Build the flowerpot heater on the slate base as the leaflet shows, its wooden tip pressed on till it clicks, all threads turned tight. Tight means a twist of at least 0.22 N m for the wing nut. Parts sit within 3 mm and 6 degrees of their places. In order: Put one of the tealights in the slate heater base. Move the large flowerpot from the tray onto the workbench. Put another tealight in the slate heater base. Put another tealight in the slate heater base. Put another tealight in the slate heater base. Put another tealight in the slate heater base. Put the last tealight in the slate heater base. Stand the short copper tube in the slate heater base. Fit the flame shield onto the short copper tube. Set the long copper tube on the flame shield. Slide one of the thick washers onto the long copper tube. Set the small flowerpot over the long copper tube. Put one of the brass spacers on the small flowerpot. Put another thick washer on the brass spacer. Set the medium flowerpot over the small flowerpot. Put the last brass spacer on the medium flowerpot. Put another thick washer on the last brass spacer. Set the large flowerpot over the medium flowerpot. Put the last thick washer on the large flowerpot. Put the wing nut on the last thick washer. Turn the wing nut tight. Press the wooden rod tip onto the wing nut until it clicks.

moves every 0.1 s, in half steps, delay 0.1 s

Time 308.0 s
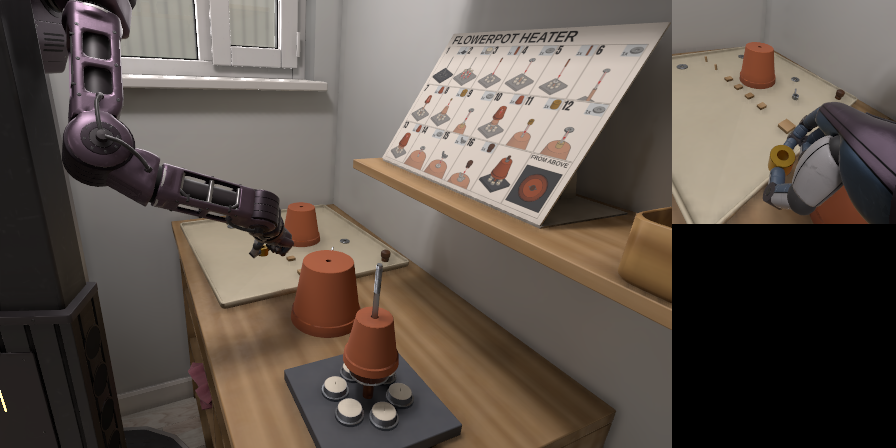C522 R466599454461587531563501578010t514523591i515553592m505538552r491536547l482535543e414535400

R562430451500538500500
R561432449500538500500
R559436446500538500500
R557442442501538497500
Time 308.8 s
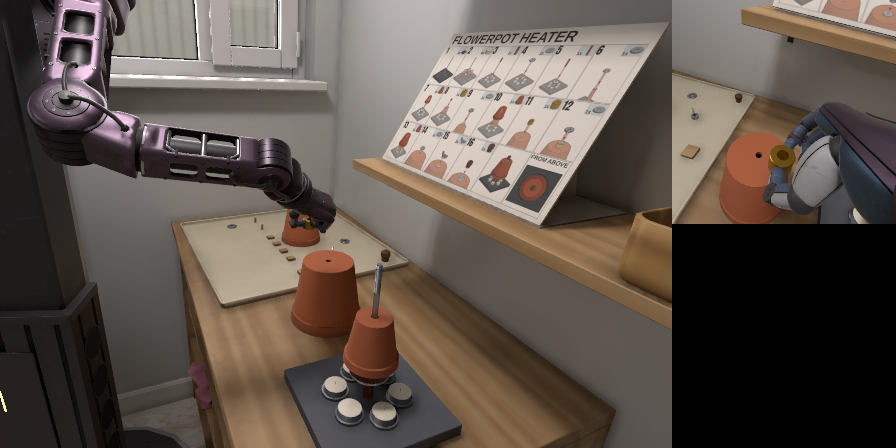C522 R493574431483587546594501533010t514523591i515553592m505538552r491536547l482535543e414524389

R543468430499538498500
R543470430499538498500
R543470430499538498500e509498500
R539472427499538498500e507508508
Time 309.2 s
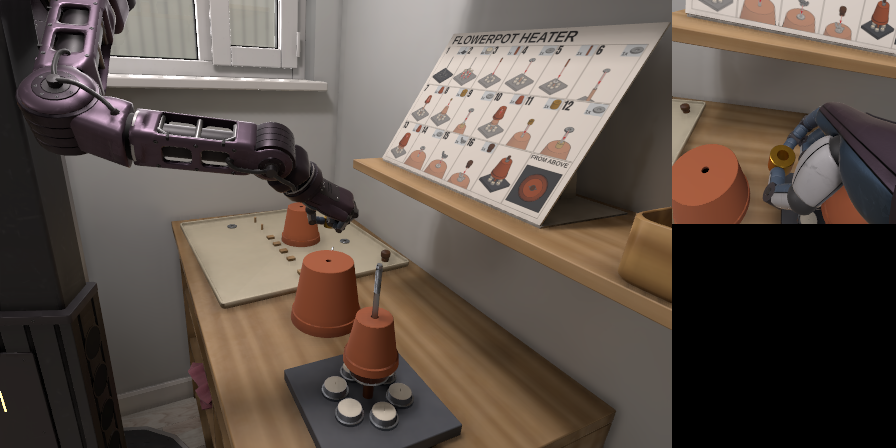C522 R503567416497587549600500506010t514523591i515553592m505538552r491536547l482535543e415520386

R532478427499536498500e506506506
R522484425499536498500e503510510
R514492423501538497500e498512508
R505500424501538497500e495508503
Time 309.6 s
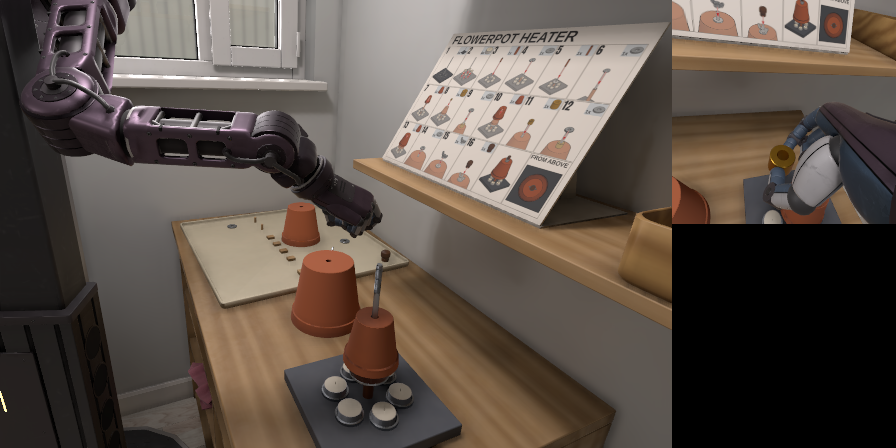C522 R511562400510587548598500479010t514523591i515553592m505538552r491536547l482535543e416521387

R500502424499536498500e495502498
R497504435500532500500
R497502451500524500500
R498502471500514500500
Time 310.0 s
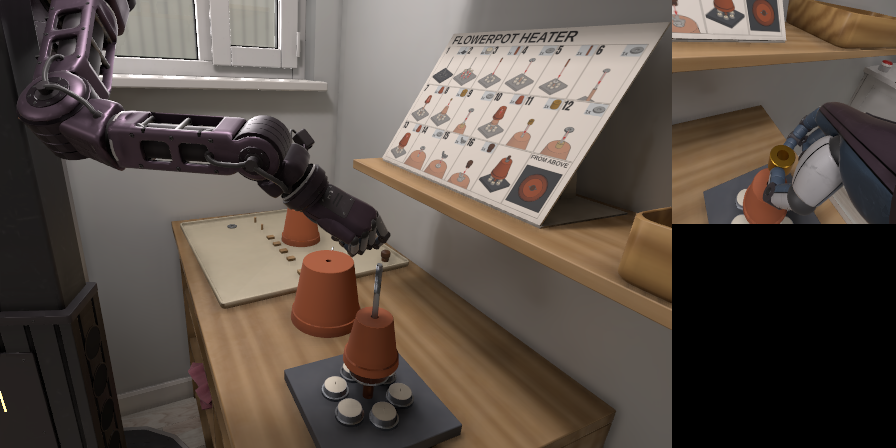C522 R512563384523586545589499455010t514523591i515553592m505538552r491536547l482535543e415522387

hold
R497498499497502499500
hold
hold
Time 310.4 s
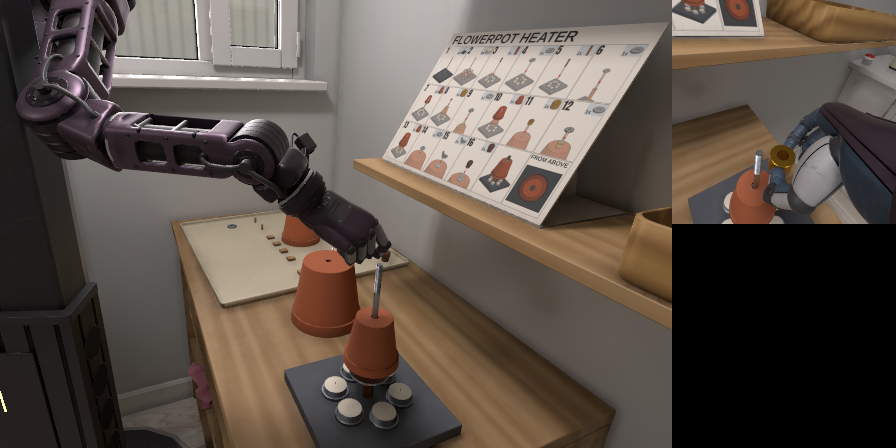C522 R512563380526587543586499449010t514523591i515553592m505538552r491536547l482535543e414522387

hold
hold
R498496504
hold
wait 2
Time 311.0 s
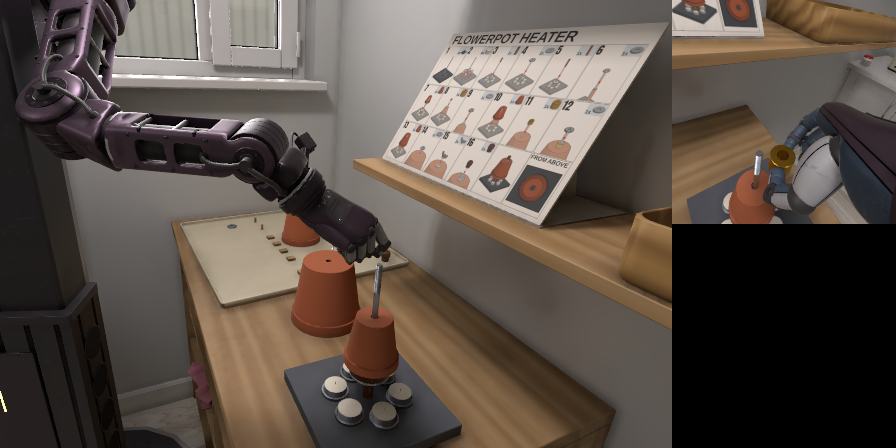C522 R512563380526587542586499449010t514523591i515553592m505538552r491536547l482535543e414522387

R514502513499500498500
R532506523
R535512526498498497500
R525518520
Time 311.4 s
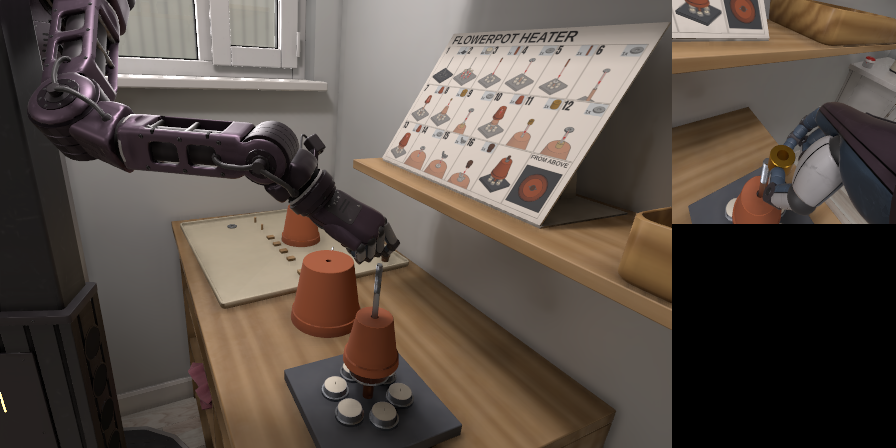C522 R517564382527587542586498449010t514523591i515553592m505538552r491536547l482535543e417522388

R511512512
hold
hold
hold
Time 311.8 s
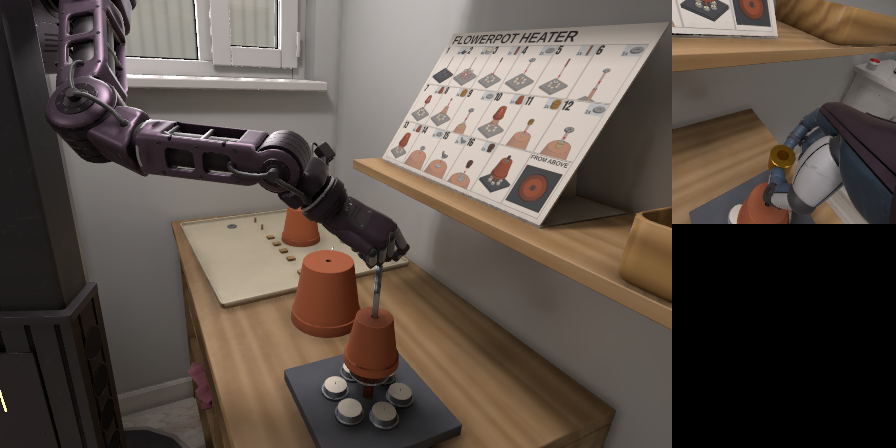C522 R519567384527587542587497450010t514523591i515553592m505538552r491536547l482535543e421523390

hold
R498500501499502498500
R500504500
R500506500
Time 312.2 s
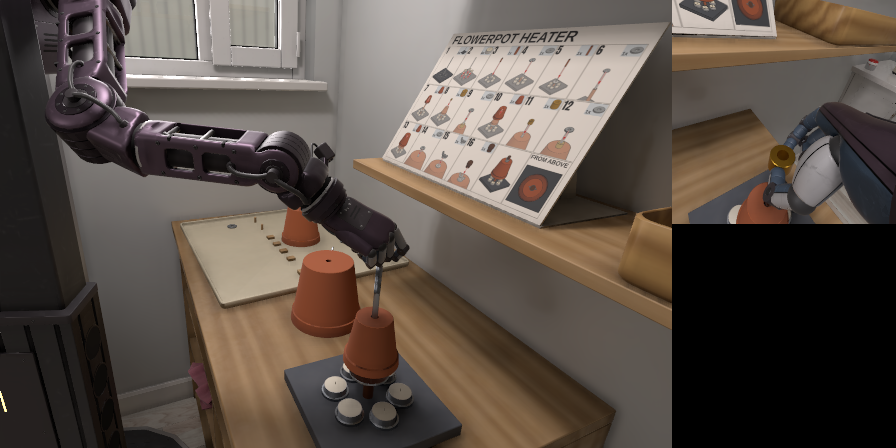C522 R519567384528587541586496449010t514523591i515553592m505538552r491536547l482535543e421523390

R499508503499500498500
R497510502
R497510502
R497510502
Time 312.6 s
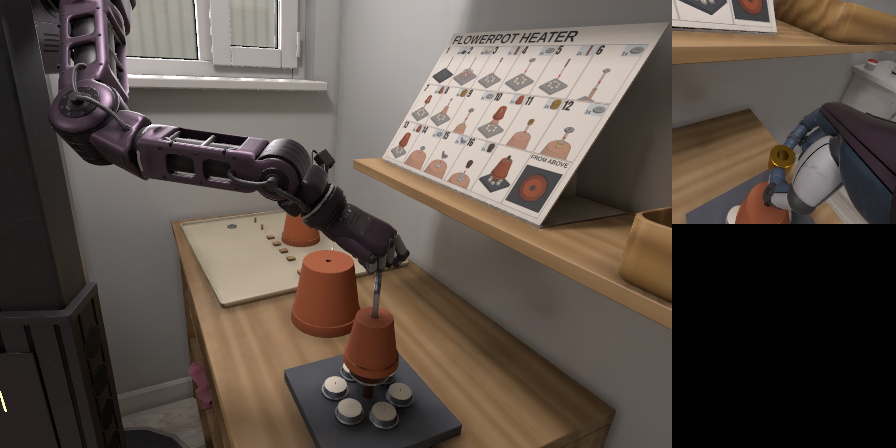C522 R520569384529587541586496449010t514523591i515553592m505538552r491536547l482535543e421524391

R498510501
R498510501
R497508502
R498504504
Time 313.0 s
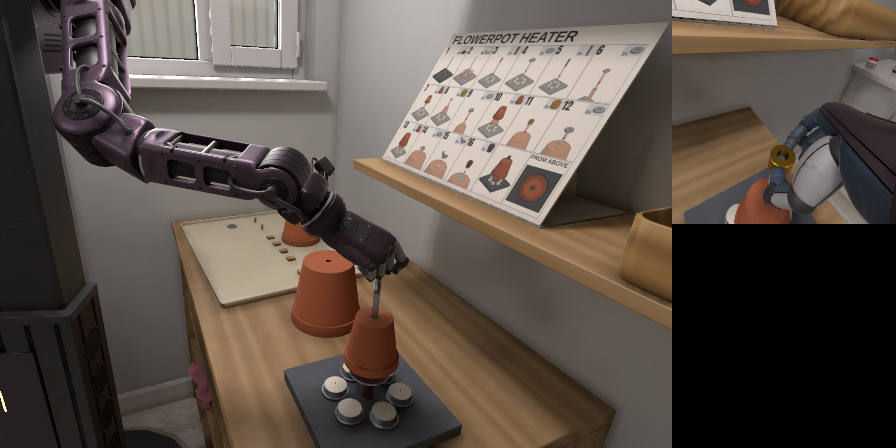C522 R520572384529587541586495449010t514523591i515553592m505538552r491536547l482535543e422525392

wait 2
R497498502
hold
R497504502
R497520502
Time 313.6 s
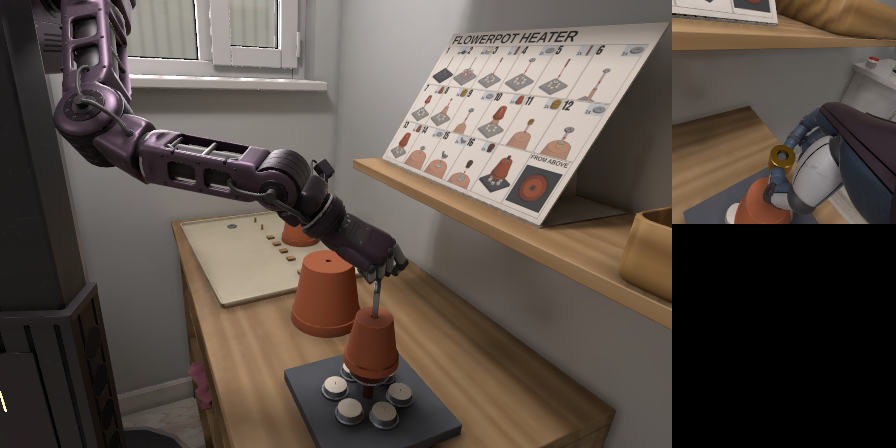C522 R520572384529587541586495449010t514523591i515553592m505538552r491536547l482535543e422525392

R497536502499500498500
R497546502
R497550502
R497550502
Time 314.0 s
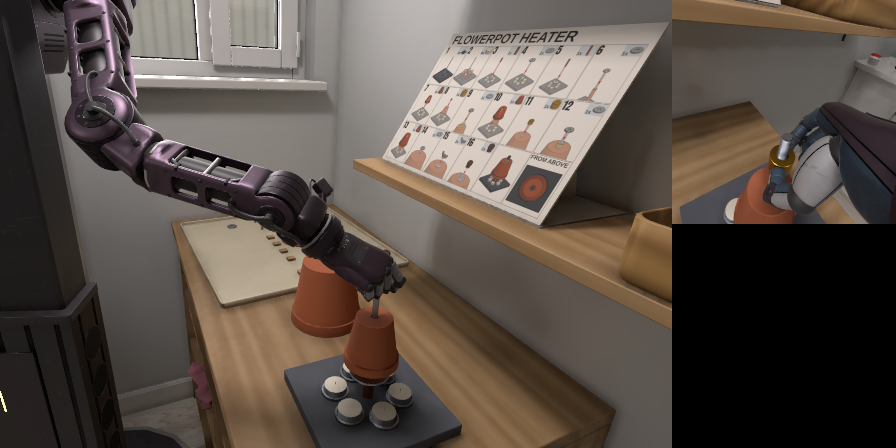C522 R520581384529586541586495450010t515523591i515553592m505538552r491536547l482535543e423527395

R497542502499500498500
R497528502
R498518501
R496514500t499506497
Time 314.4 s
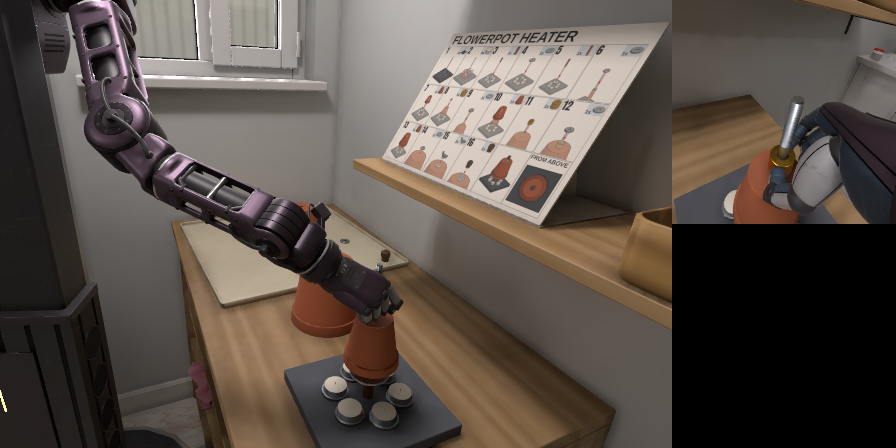C522 R520589384530586541586494450010t515523591i515553592m505538552r491536547l482535543e427529399

R497510502
R497504502
hold
hold
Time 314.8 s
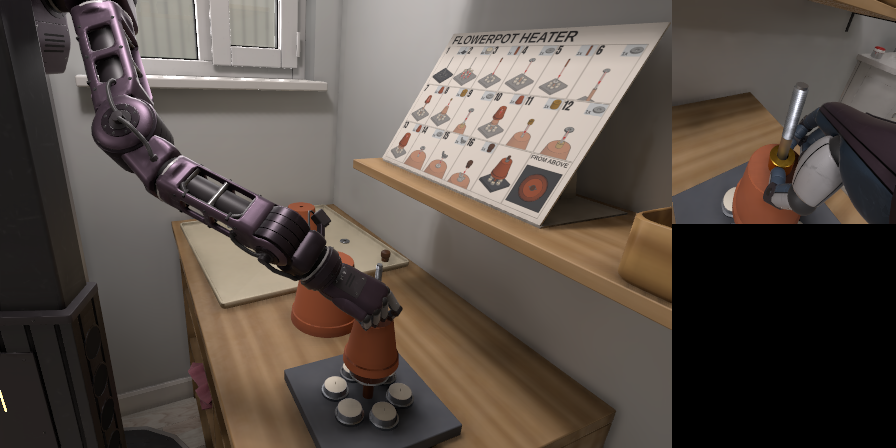C522 R520591384530586541586494450010t514523591i515553592m505538552r491536547l482535543e429529400

Rt499503499i501495498
Rt500501500i500499500
R497496502t500498500i500502500
R496494500t500495501i500504500
R493484495t499492501i499509499m500499502r500500501l500500501
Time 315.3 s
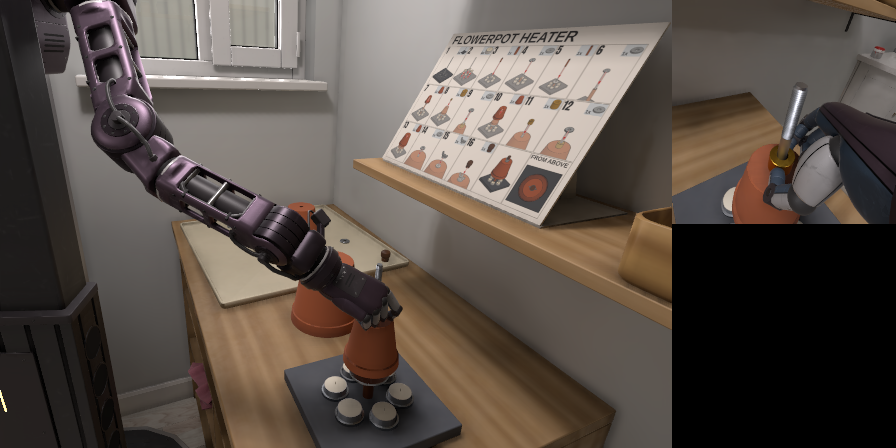C522 R519591384530586541586494450012t514522591i514555593m505538552r491536547l482535543e428529400

R489476488t499495500m500499505r500499503l500499503
R477470476t500499499i500504499m500498506r500498506l500499502
R469470465i500500499m500499506l501499504
R469476465t500501499m500500505r500500503l500500503
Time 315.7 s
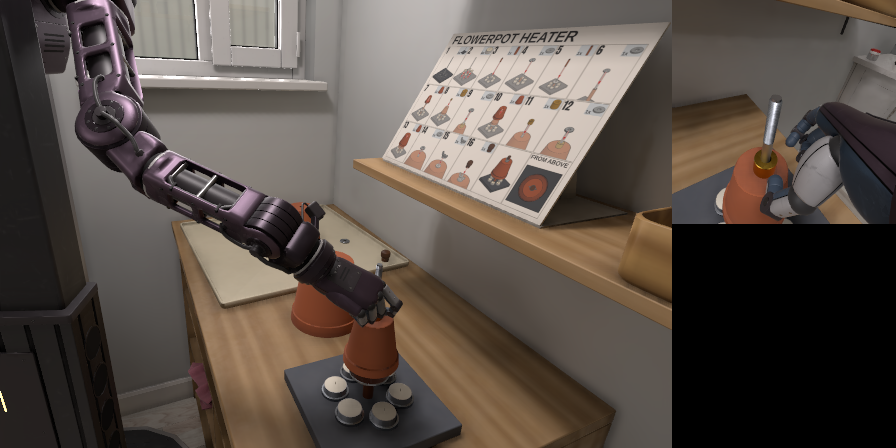C522 R517586380530586541586494450021t514516591i514563592m505536558r492534551l482534545e425528397

R476482474r500501503
R487490489r500500502l500500501
Rl500500501
Rr500500501
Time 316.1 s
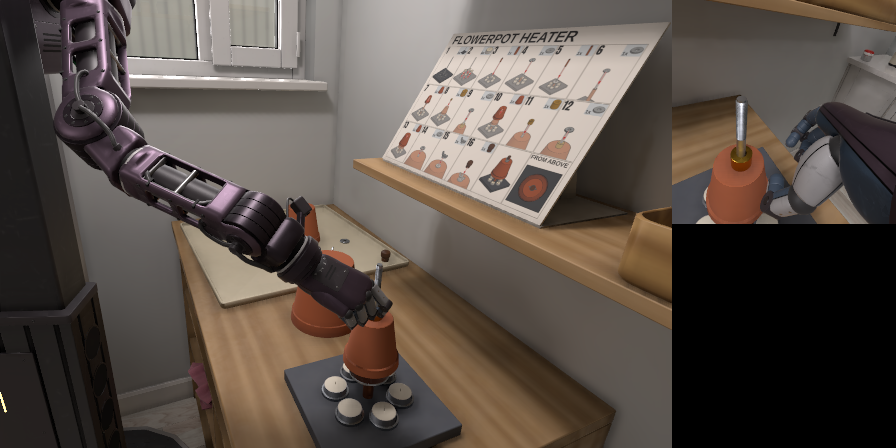C522 R513583375530586541586494450020t513517591i514562591m505536562r492534555l482534548e421527393

R497498502r500500501
hold
hold
R501480511t499495500i499506500l501499501
R509462520500502500500t499494500
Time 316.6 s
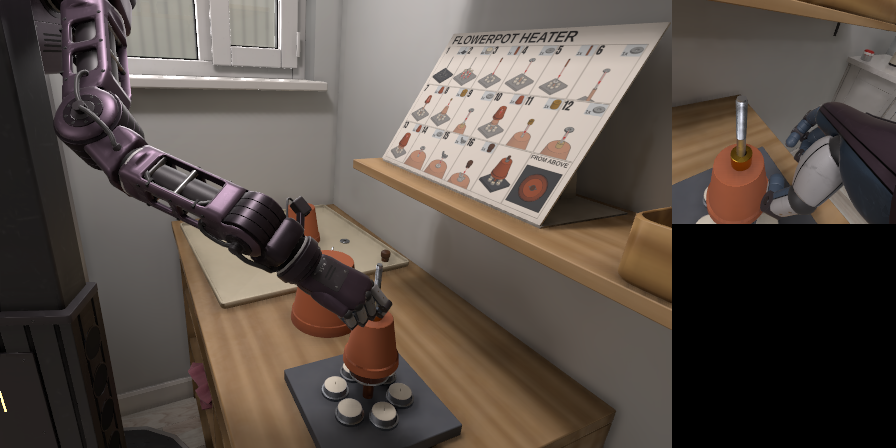C522 R513583375530586541586494450020t513517590i514562591m505537562r492534555l481534549e421527393

R516438532500504500500e489490488
R521420541500506500500t500498500
R523408544500506500500
R526406545500506500500
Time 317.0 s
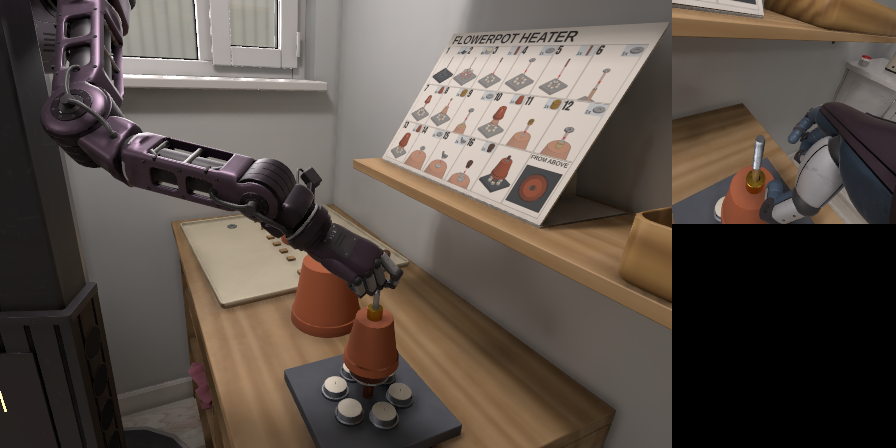C522 R516572380531587540585494447028t513511591i513568591m505537562r492534556l482533550e418525391

R526404545500506500500
R527404547502508499500e525490500
R527406547502508499500e536500514
R527406547500506500500e546506524
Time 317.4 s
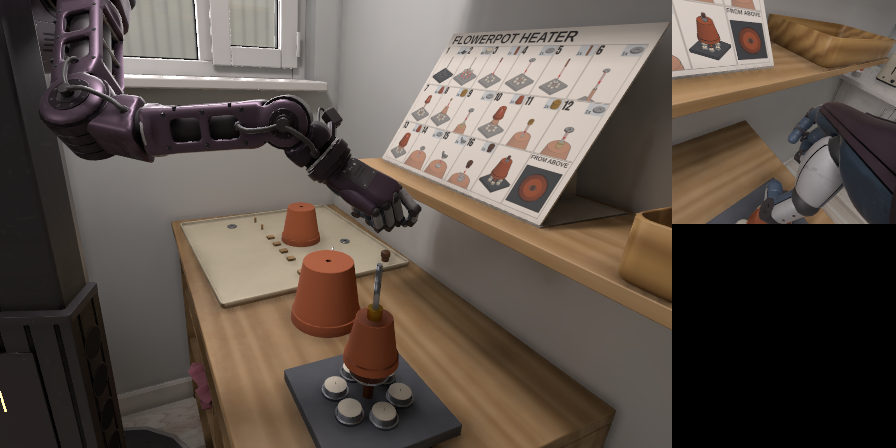C522 R522552389533587538582494443028t513511591i513568591m505537562r492534556l482533550e421522389

R525410543500506500500e551500524
R523416540500506500500e549488514
R516434532e539478503
R510454522500502500500e524474493
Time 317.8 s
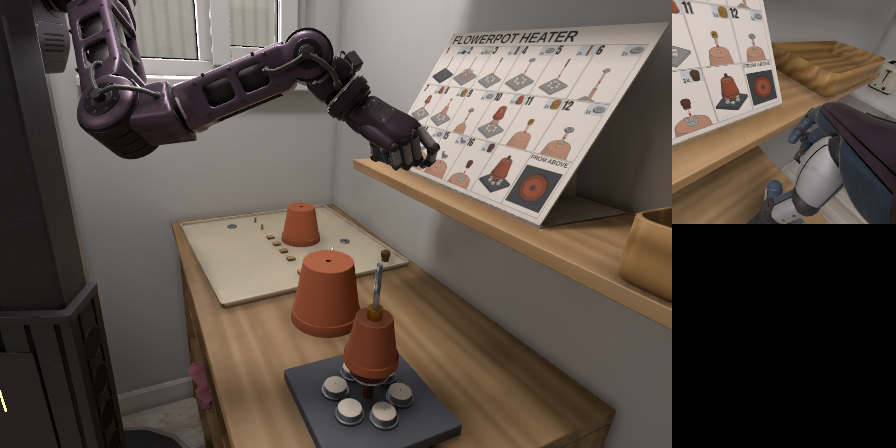C522 R528534398535587536579494439028t513511591i513568591m505537562r492534556l482533550e430522393

R503474514e511480491
hold
hold
hold
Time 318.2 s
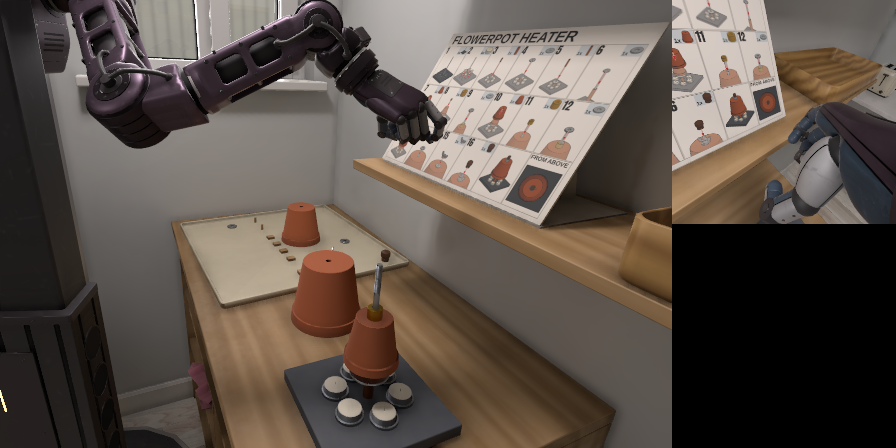C522 R530527401535587536578494438028t513511591i513568591m505537562r492534556l482533550e433518392

R498502501
R498512501e503512501
R497526502e502528499
R497538502e502542499
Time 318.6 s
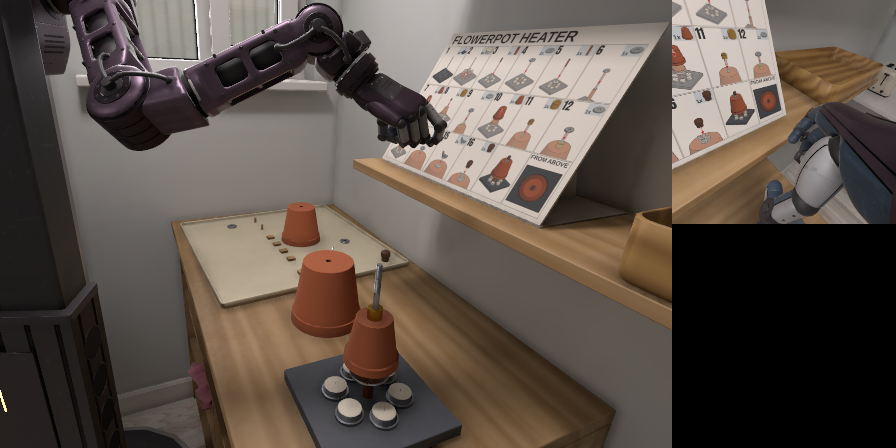C522 R530530401535587536578494438028t513511591i513568591m505537562r492534556l482533550e433519392

R497548502e501548502
R498556504e498550504
R497552502e499546503
R497544502e501544502
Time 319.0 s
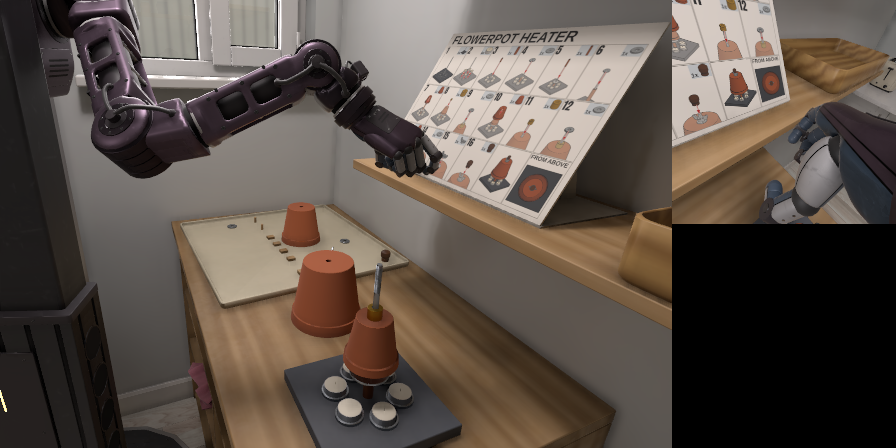C522 R530540401535587536578494438028t513511591i513568591m505537562r492534556l482533550e433529392

R497540502e503542501
R498538501e503542501
R498538501e503542501
R498540504e502542499
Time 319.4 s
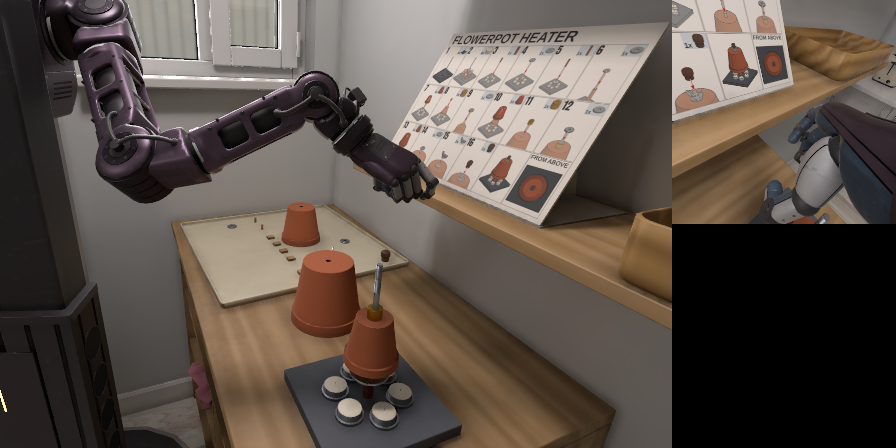C522 R530549400535587536578494438028t513511591i513568591m505537562r492534556l482533550e433538392

R498544504e500544500
R497542502e500544500
R497540502e503542501
R497534502e503538498
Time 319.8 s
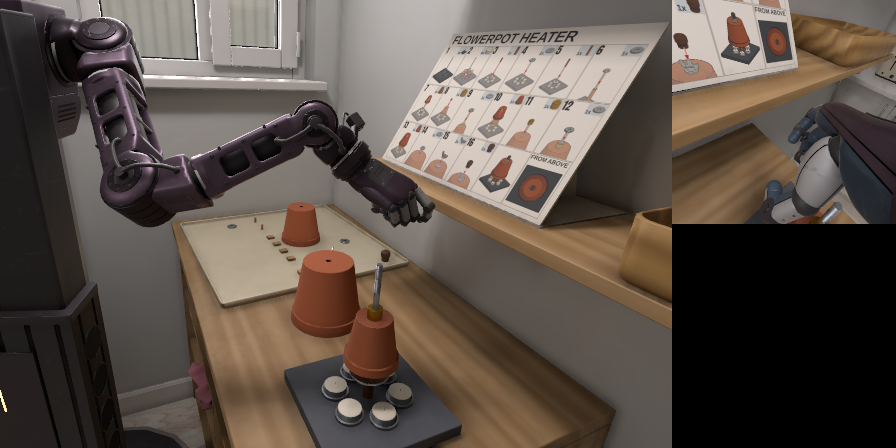C522 R530559401535586536578494438028t513511591i513568591m505537562r492534556l482533550e433547392

R498522501e505530497
hold
hold
hold
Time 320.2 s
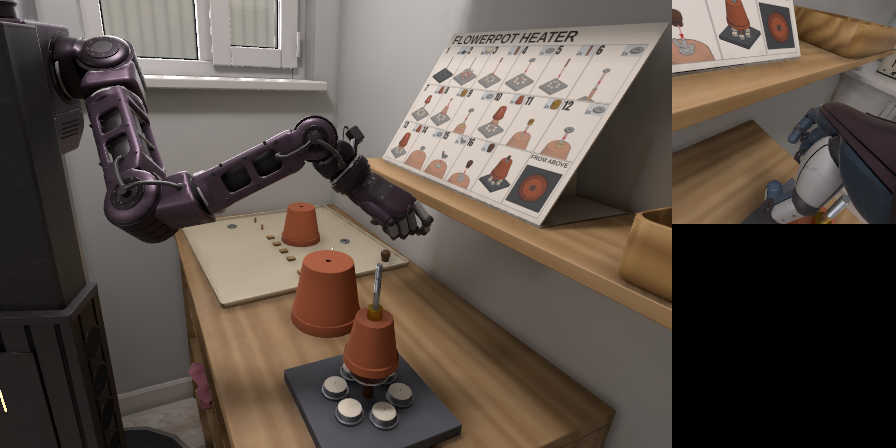C522 R530562400535586536578494438028t513511591i513568591m505537562r492534556l482533550e433553392

hold
R496502505
R489506520500496500500
R478512538498492501500
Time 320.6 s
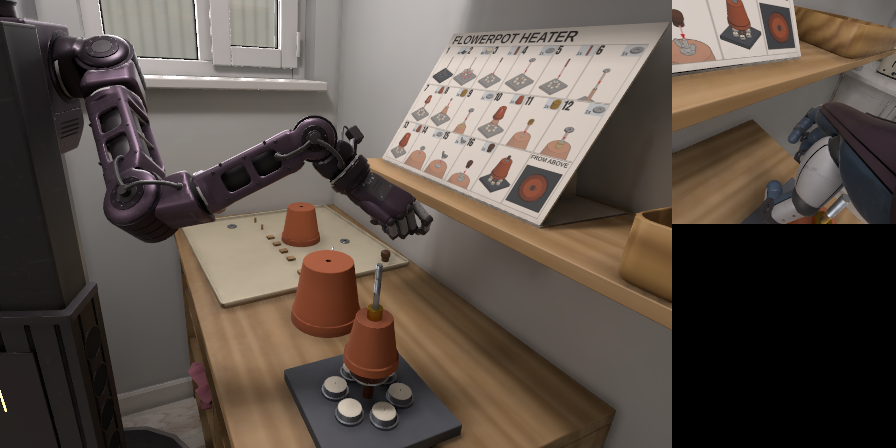C522 R530563401535586536578494438028t513511591i513568591m505537562r492534556l482533550e433553392

R466522561498488501500
R455528579499484503500
R451530588500482504500
R448532591500480504500
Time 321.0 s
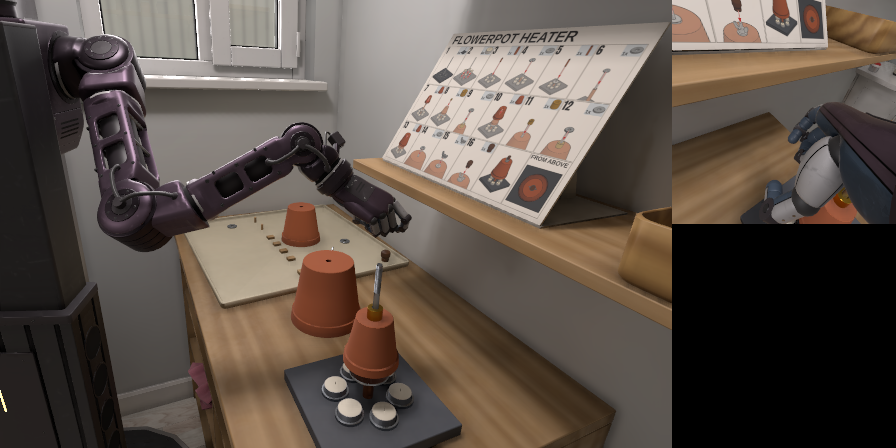C522 R522568414530587538584495446028t513511591i513568591m505537562r492534556l482533550e429558394

R448534594500480504500e476518507
R448534594500480504500e480508497
R448534594500478504500e485508502
R448534594500478504500e492502498
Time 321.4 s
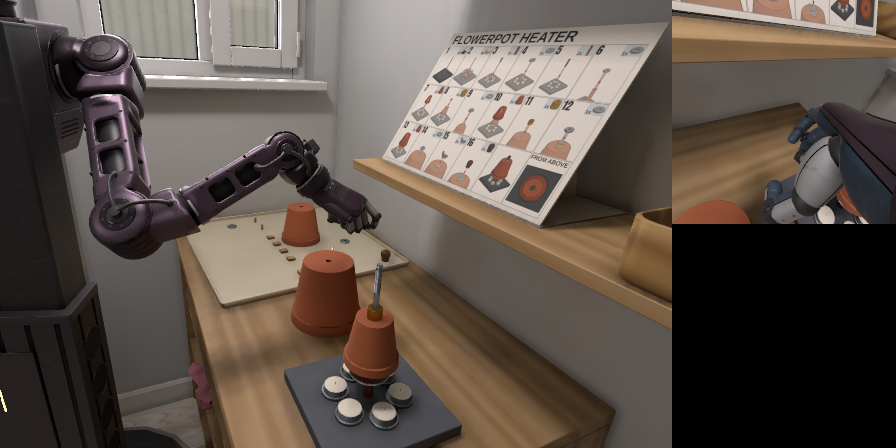C522 R512575434522588542591497458028t513511591i513568591m505537562r492534556l482533550e424562396

R448534594500480504500e496504505
R448532591500480504500e503504505
R448532591500480504500e508504507
R449532593500480504500e517500506
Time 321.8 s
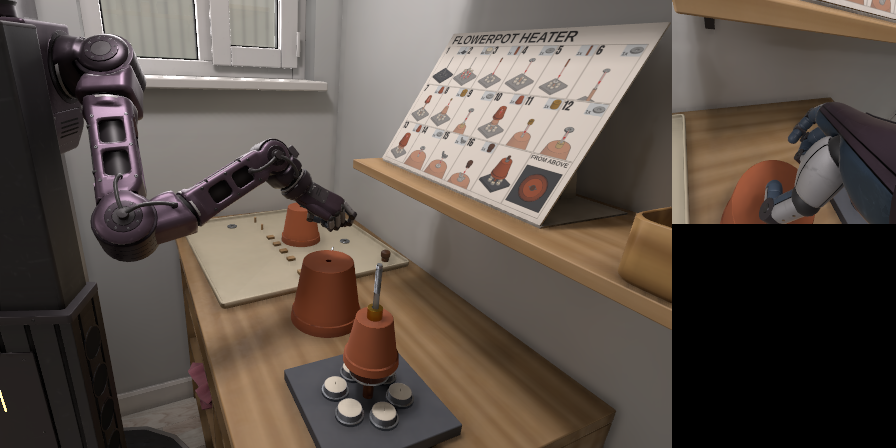C522 R501582453514589544596499472028t513511591i513568591m505537562r492534556l482533550e423564397

R449532593500480504500e524496509
R448534591500480504500e533492509
R447534592500480504500e531504522
R446532591499480503500e522520538
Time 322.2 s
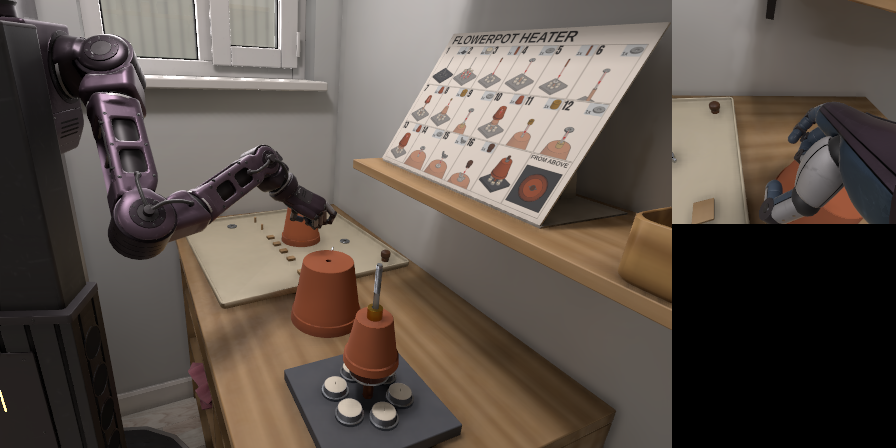C522 R490589472505589545599502485028t513511591i513568591m505537562r492534556l482533550e428564399

R444532592499480503500
R443532590500480504500
R442532588500478504500
R440530589501478502500
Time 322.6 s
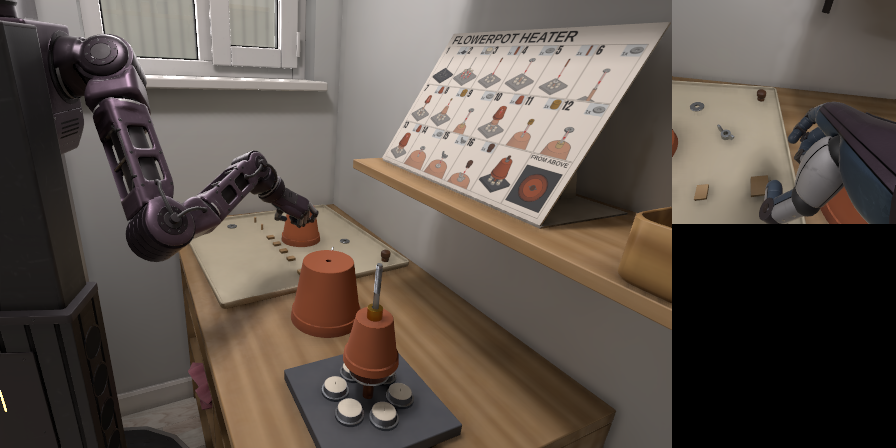C522 R478596491496589545600505500028t513511591i513568591m505537562r492534556l482533550e431569408

R439530587502478499500e504524551
R436530585502478499500
R433530584503476501500
R432530582503476501500
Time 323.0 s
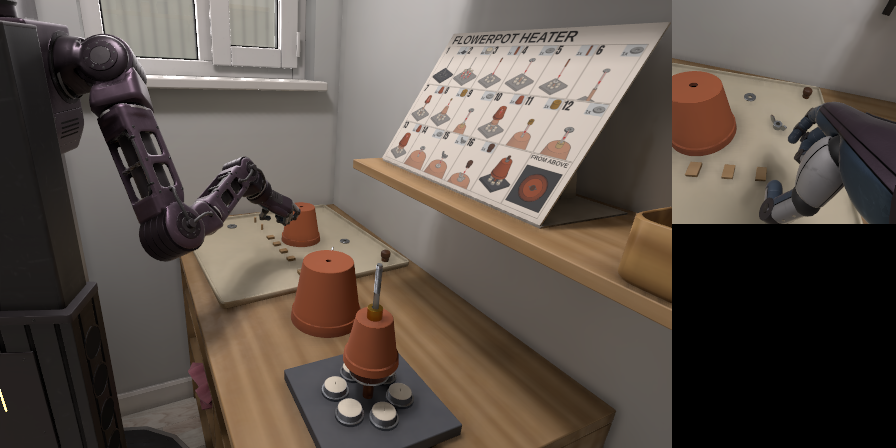C522 R465603509489589544599504516028t513511591i513568591m505537562r492534556l482533550e431575419

R433528580503478498500
R430528579503478498500e491518553
R428528580502476499500
R431530581502476499500
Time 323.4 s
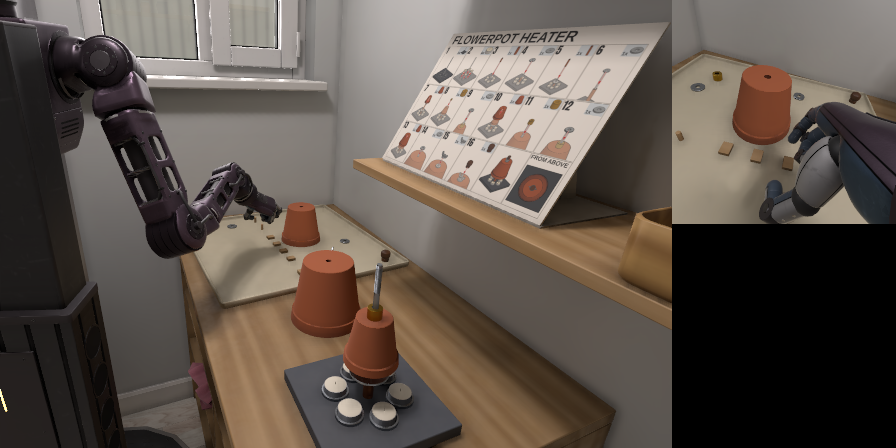C522 R451609526482588544595503532028t513511591i513568591m505537562r492534556l482533550e428580431

R431530581504478500500
R430530579504478500500
R430528579502476499500
R430528579502478499500
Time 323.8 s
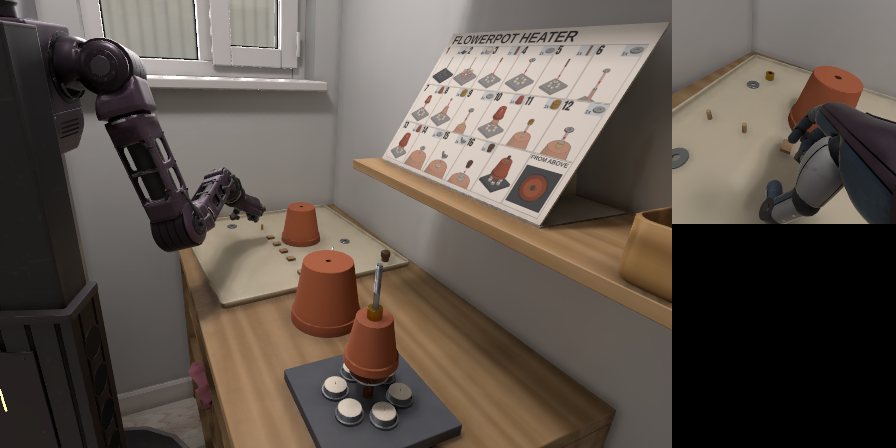C522 R436616543476588542588502548028t513511591i513568591m505537562r492534556l482533550e424583444

R433528577503478501500
R438526572503480501500e487496562
R451520555502484499500
R466514538502488499500
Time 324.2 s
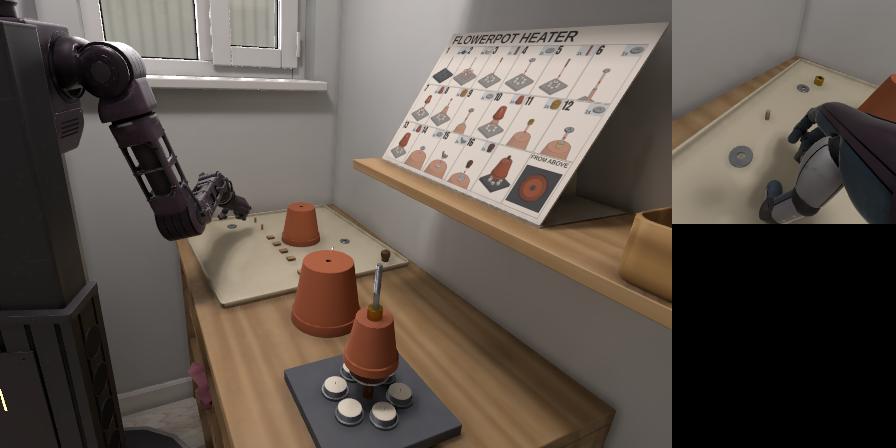C522 R422621559470587539580501561028t513511591i513568591m505537562r492534556l482533550e420583458

R481506520
hold
hold
hold
hold
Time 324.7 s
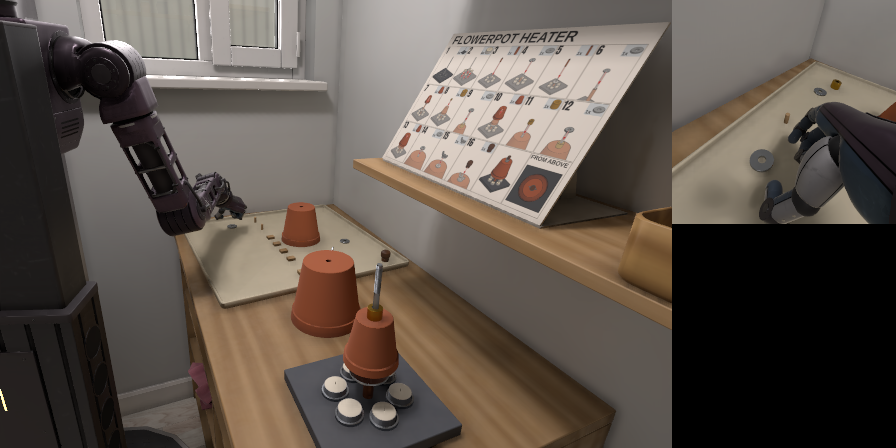C522 R419623563468587538577500564028t513511591i513568591m505537562r492534556l482533550e419583463

R499500498
R500500496
R500500496
hold
hold
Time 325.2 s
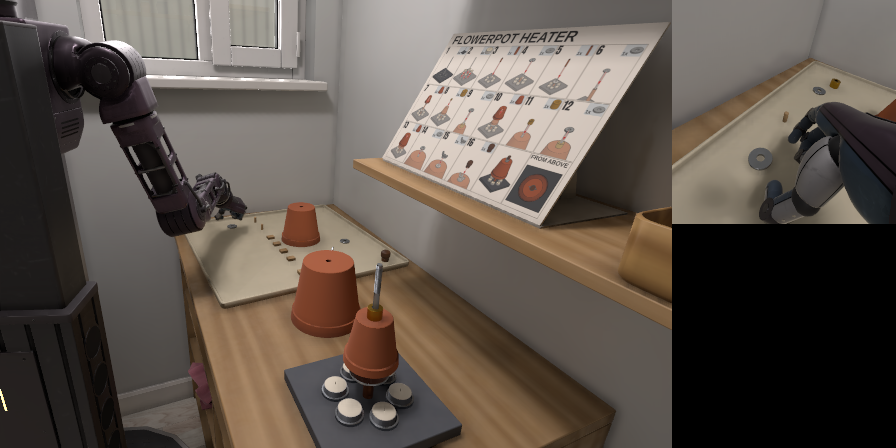C522 R419623562468587538577500564028t513511591i513568591m505537562r492534556l482533550e419583463

R500510516
R498522533502500499500
R498532545
R499538547
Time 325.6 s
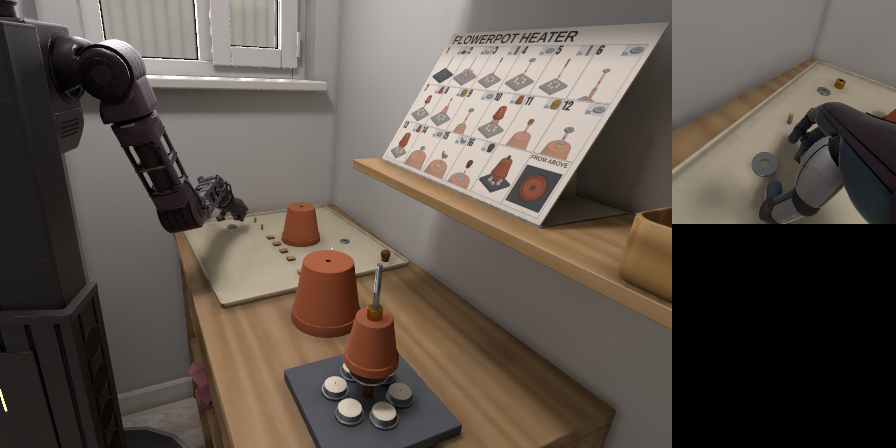C522 R420626567469587538577500564028t513511591i513568591m505537562r492534556l482533550e418582466

R499536531
R497532511
R497518499
R499506498
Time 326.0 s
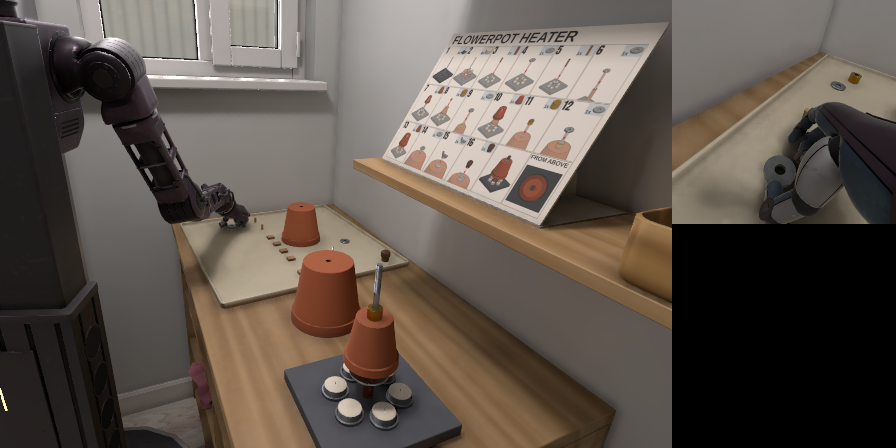C522 R419633572468587538577500564028t513511591i513568591m505537562r492534556l482533550e415580474

hold
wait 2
R498504497501500502500t501505500i501495500
R498508497
Ri501495500
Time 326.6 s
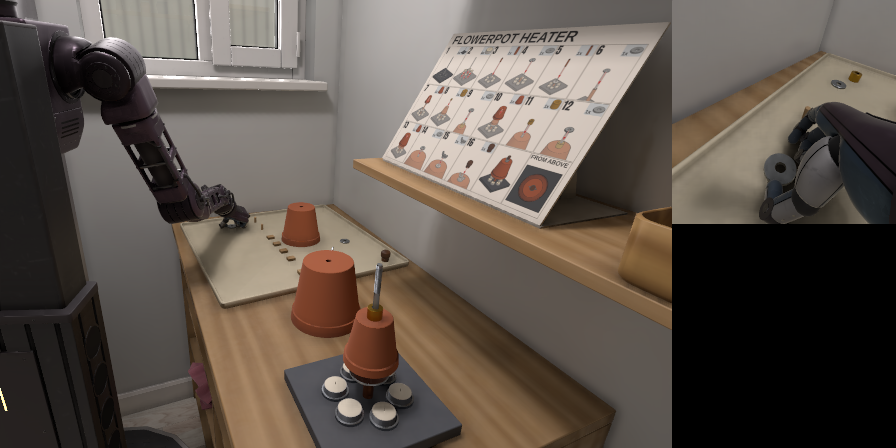C522 R419634572468586539577500564027t513512591i513567591m505537562r492534556l482533550e415580474

R497500499t500502500i500495500
Rt500502500i500495500
Ri500495500
Rt499496500i500495500
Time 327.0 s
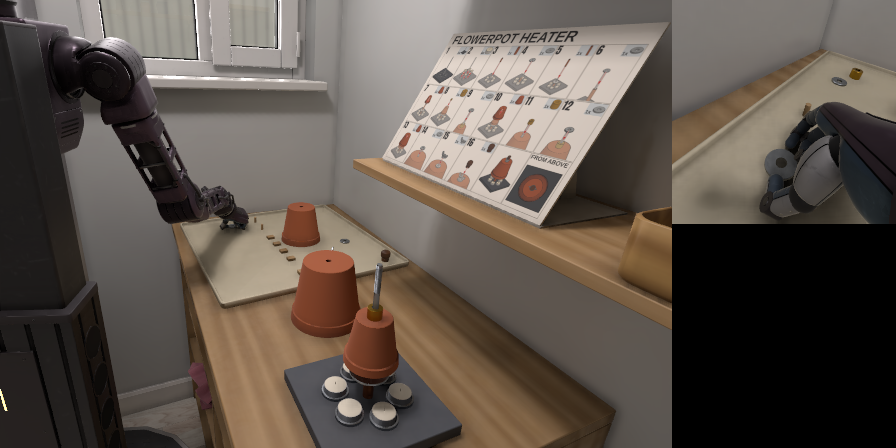C522 R419635572468586539577500564019t514516591i514560591m505537562r492534556l482533550e415580474

Rt499496500i500495500
Ri500495500
Ri501495500
Ri501495500
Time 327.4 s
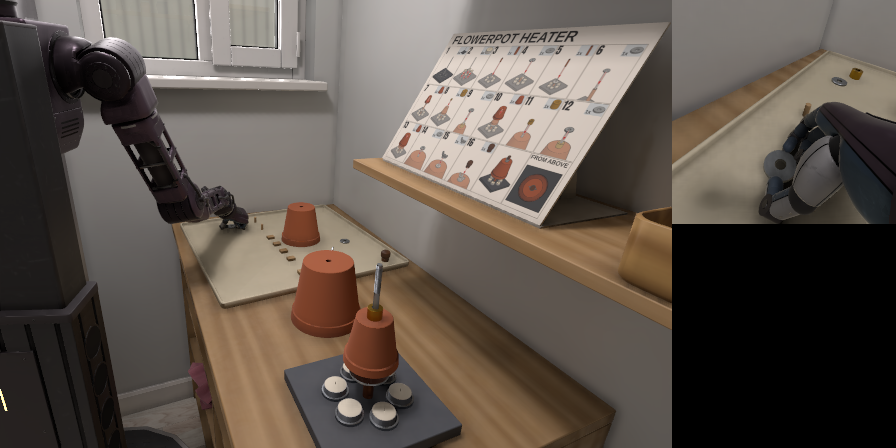C522 R419635572468586539577500564019t513514590i515554591m505537562r492534556l482533550e415580474

Rt500502500i500499499
Rt500506499i500498498m500500498r500500498l500500499
Rm500500497l500500498
Rt500505499i501495498r500500497
